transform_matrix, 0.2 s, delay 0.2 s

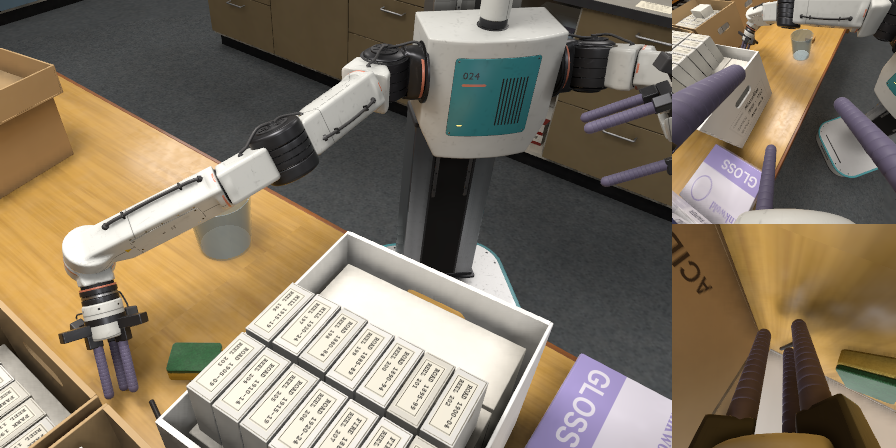R 653 -783 38, 65 17 -74, -72 -18 -67, 31. L 535 21 428, -21 -85 -48, -98 19 9, 116. Camera 1258 -449 919, -75 6 -66, 9 100 0
right matrix: 0.248 -0.720 0.648 0.653 -0.969 -0.181 0.170 -0.783 -0.005 -0.669 -0.743 0.038; gripper: 0.031
left matrix: -0.013 -0.977 -0.213 0.535 -0.486 0.192 -0.852 0.021 0.874 0.092 -0.478 0.428; gripper: 0.116

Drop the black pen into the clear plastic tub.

right matrix: 0.309 -0.718 0.624 0.670 -0.951 -0.232 0.204 -0.757 -0.001 -0.657 -0.754 0.037
left matrix: -0.014 -0.977 -0.212 0.534 -0.486 0.192 -0.853 0.021 0.874 0.091 -0.477 0.428
